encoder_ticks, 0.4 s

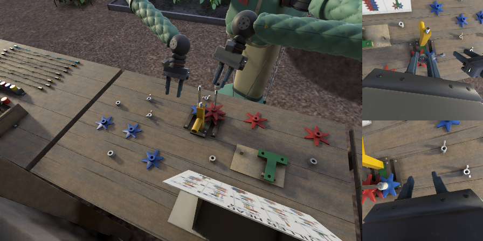R joints 94 30 -103 112 -123 63 -111, 783 41 90, 51 22 -83, 39 -92 0, 47. L joints 100 59 -95 130 63 -79 75, 707 231 212, 56 1 -83, 2 -100 0, 23. Torso joints 592. Camera 1178 544 698, -40 -47 -79, -71 70 -6
3117,2394,879,3320,643,2764,787,47,3184,2715,967,3522,2762,1145,2904,23,592

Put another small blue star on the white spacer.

3126,2430,861,3246,660,2740,768,47,3185,2711,958,3519,2757,1149,2912,0,591
